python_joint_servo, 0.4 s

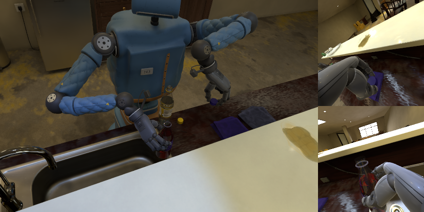R joints 55 53 -49 128 36 -57 105, 554 -132 154, 24 75 -62, 95 -31 0, 50, tips 17 13 124, 26 79 125, 6 81 124, -15 77 121. L joints 134 14 -104 95 92 -102 119, 535 80 280, 0 0 -100, -70 -71 0, 21, tips 17 -27 123, 25 -65 125, 6 -64 124, -14 -43 56. Torso joints 273. Camera 1040 -462 923, -61 35 -71, 41 91 10
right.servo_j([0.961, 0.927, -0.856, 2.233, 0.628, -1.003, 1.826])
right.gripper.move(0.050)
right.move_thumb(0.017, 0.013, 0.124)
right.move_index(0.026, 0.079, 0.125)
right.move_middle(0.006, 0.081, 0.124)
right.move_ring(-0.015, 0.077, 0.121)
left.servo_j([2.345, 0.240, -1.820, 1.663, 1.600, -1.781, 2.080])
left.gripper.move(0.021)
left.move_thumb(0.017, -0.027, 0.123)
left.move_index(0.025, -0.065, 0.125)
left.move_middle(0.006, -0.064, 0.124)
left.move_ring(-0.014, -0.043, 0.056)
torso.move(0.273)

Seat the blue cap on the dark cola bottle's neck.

right.servo_j([0.990, 0.581, -0.970, 2.205, 0.239, -1.389, 2.067])
right.gripper.move(0.035)
right.move_thumb(0.020, 0.042, 0.117)
right.move_index(0.026, 0.063, 0.122)
right.move_middle(0.006, 0.071, 0.122)
right.move_ring(-0.015, 0.074, 0.120)
left.servo_j([2.303, 0.118, -1.818, 1.523, 1.587, -1.776, 2.068])
left.gripper.move(0.007)
left.move_thumb(0.020, -0.054, 0.114)
left.move_index(0.024, -0.049, 0.120)
left.move_middle(0.006, -0.051, 0.118)
left.move_ring(-0.013, -0.043, 0.056)
